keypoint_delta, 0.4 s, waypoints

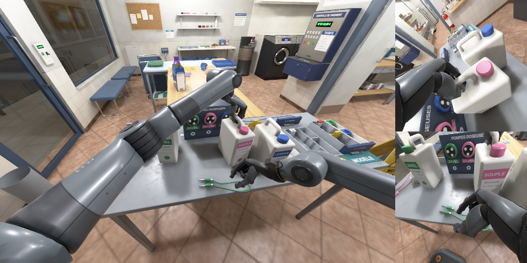R 145 453 265, -61 77 -20, -3 23 97, 14, tips 16 25 123, 25 67 125, 6 44 75, -13 40 67. L 176 358 519, -3 100 -1, -96 -3 -28, 0, tips 18 -47 120, 25 -59 125, 6 -47 120, -14 -43 56. Base. Camera 1460, 0 63 77, 100 0 0

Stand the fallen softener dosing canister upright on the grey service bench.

R500499499501500496500502505t500500500i500500500m500500500r500500500 L500480498463498490538501512t498529504i502481500m500470505r500502506
